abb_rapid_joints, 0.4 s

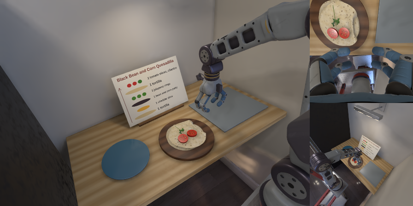R joints 8 1 120 0 59 88, 682 -56 188, 0 0 -100, -11 -99 0, 46, tips 18 -31 131, 18 31 131, -18 31 131, -18 -31 131. Torso joints 375. Camera 261 474 698, 71 -42 -57, -58 -80 -14
MoveAbsJ [8.3,1.3,119.8,0.1,59.1,88.2], vmax, fine, tool0;
g_MoveTo 46.3;
Set_thumb [18.3,-31.2,130.8];
Set_index [18.4,31.1,130.9];
Set_middle [-18.4,31.3,130.8];
Set_ring [-18.4,-31.5,130.9];
Set_torso [375.5];

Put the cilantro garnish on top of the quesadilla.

Stop;
